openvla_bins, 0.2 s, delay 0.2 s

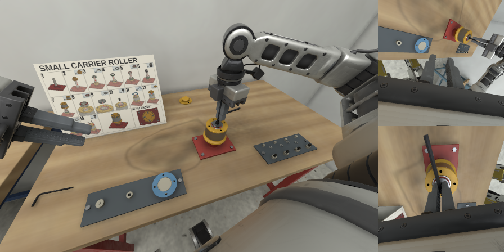R 106 -34 421, 0 72 69, 46 61 -64, 6. L -210 17 243, 63 28 72, 63 -73 -27, 22. Base. Camera 421, 0 -72 -70

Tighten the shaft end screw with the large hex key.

128 128 128 128 129 129 13 128 128 128 128 128 128 50 128 128 128
